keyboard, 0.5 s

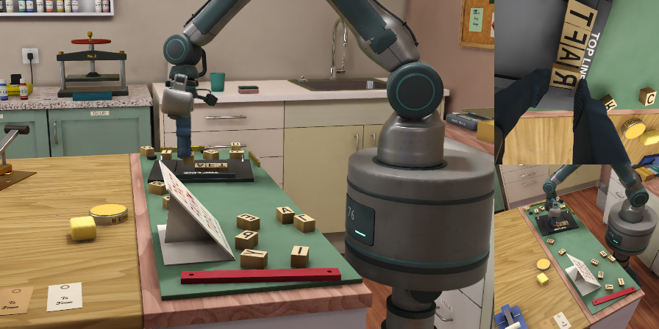R -155 348 1504, 1 98 -19, 5 -19 -98, 38. Base. Camera 429, 0 24 97, 100 0 0

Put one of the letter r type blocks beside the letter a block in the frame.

> d1 f1 s2 x6
